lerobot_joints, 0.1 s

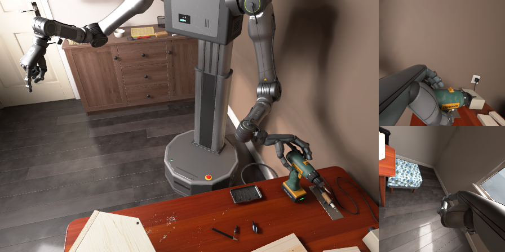R joints 27 46 96 42 -83 12, 688 -495 343, 0 0 -100, 100 0 0, 0, tips 39 93 112, 35 131 144, 6 48 76, -12 45 70, -27 44 65. L joints -3 19 96 -59 -103 144, 398 651 182, 32 79 -52, 77 -54 -34, 70, tips 18 -10 148, 25 -97 149, 5 -100 149, -15 -100 145, -32 -99 132. Torso joints 896. Camera 1196 619 936, -65 -40 -65, -52 85 0
{"right_j1.pos": 26.9, "right_j2.pos": 45.8, "right_j3.pos": 95.5, "right_j4.pos": 41.9, "right_j5.pos": -83.0, "right_j6.pos": 11.5, "right_grip.pos": 0, "right_thumb_x.pos": 39.1, "right_thumb_y.pos": 92.5, "right_thumb_z.pos": 112.4, "right_index_x.pos": 34.6, "right_index_y.pos": 130.9, "right_index_z.pos": 144.4, "right_middle_x.pos": 6.2, "right_middle_y.pos": 48.0, "right_middle_z.pos": 76.2, "right_ring_x.pos": -11.9, "right_ring_y.pos": 44.6, "right_ring_z.pos": 69.7, "right_little_x.pos": -26.5, "right_little_y.pos": 44.2, "right_little_z.pos": 65.1, "left_j1.pos": -3.3, "left_j2.pos": 19.3, "left_j3.pos": 95.9, "left_j4.pos": -58.8, "left_j5.pos": -103.4, "left_j6.pos": 143.8, "left_grip.pos": 62, "left_thumb_x.pos": 17.7, "left_thumb_y.pos": -9.8, "left_thumb_z.pos": 148.1, "left_index_x.pos": 24.8, "left_index_y.pos": -96.7, "left_index_z.pos": 149.0, "left_middle_x.pos": 5.0, "left_middle_y.pos": -99.5, "left_middle_z.pos": 149.1, "left_ring_x.pos": -14.7, "left_ring_y.pos": -100.4, "left_ring_z.pos": 144.6, "left_little_x.pos": -31.5, "left_little_y.pos": -98.8, "left_little_z.pos": 131.9, "t1.pos": 896.1}

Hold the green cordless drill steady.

{"right_j1.pos": 26.9, "right_j2.pos": 45.8, "right_j3.pos": 95.5, "right_j4.pos": 41.9, "right_j5.pos": -83.0, "right_j6.pos": 11.5, "right_grip.pos": 0, "right_thumb_x.pos": 39.1, "right_thumb_y.pos": 92.4, "right_thumb_z.pos": 112.4, "right_index_x.pos": 34.6, "right_index_y.pos": 130.8, "right_index_z.pos": 144.4, "right_middle_x.pos": 6.2, "right_middle_y.pos": 48.0, "right_middle_z.pos": 76.1, "right_ring_x.pos": -12.0, "right_ring_y.pos": 44.6, "right_ring_z.pos": 69.6, "right_little_x.pos": -26.3, "right_little_y.pos": 44.2, "right_little_z.pos": 65.0, "left_j1.pos": -2.9, "left_j2.pos": 20.1, "left_j3.pos": 94.0, "left_j4.pos": -57.8, "left_j5.pos": -102.7, "left_j6.pos": 145.0, "left_grip.pos": 55, "left_thumb_x.pos": 17.7, "left_thumb_y.pos": -13.8, "left_thumb_z.pos": 148.0, "left_index_x.pos": 24.8, "left_index_y.pos": -91.7, "left_index_z.pos": 149.0, "left_middle_x.pos": 5.0, "left_middle_y.pos": -94.5, "left_middle_z.pos": 149.1, "left_ring_x.pos": -14.7, "left_ring_y.pos": -95.4, "left_ring_z.pos": 144.6, "left_little_x.pos": -32.4, "left_little_y.pos": -102.8, "left_little_z.pos": 130.4, "t1.pos": 896.1}
